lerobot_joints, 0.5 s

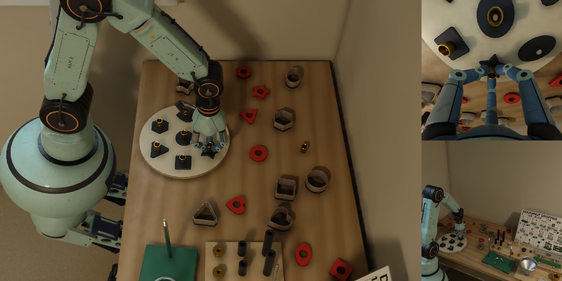R joints 2 2 129 -4 37 -30, 331 -24 841, 1 -5 -100, 85 52 -2, 13, tips 0 -14 146, 13 8 146, -12 7 146. Torso joints 143. Base. Camera 340 -857 1987, 0 60 -80, 100 0 0
{"j1.pos": 2.0, "j2.pos": 2.2, "j3.pos": 128.9, "j4.pos": -4.2, "j5.pos": 36.9, "j6.pos": -30.1, "grip.pos": 9, "thumb_x.pos": 0.0, "thumb_y.pos": -13.9, "thumb_z.pos": 146.0, "index_x.pos": 13.0, "index_y.pos": 7.5, "index_z.pos": 146.0, "middle_x.pos": -12.5, "middle_y.pos": 6.8, "middle_z.pos": 146.0, "t1.pos": 142.7, "forward.pos": 0.0, "left.pos": 0.0, "turn_left.pos": 0.0}

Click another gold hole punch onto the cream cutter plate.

{"j1.pos": 1.9, "j2.pos": 3.3, "j3.pos": 129.2, "j4.pos": -4.3, "j5.pos": 35.6, "j6.pos": -29.9, "grip.pos": 0, "thumb_x.pos": 0.0, "thumb_y.pos": 4.1, "thumb_z.pos": 136.0, "index_x.pos": -9.9, "index_y.pos": -6.5, "index_z.pos": 130.0, "middle_x.pos": 10.5, "middle_y.pos": -6.2, "middle_z.pos": 130.0, "t1.pos": 142.7, "forward.pos": 0.0, "left.pos": 0.0, "turn_left.pos": 0.0}
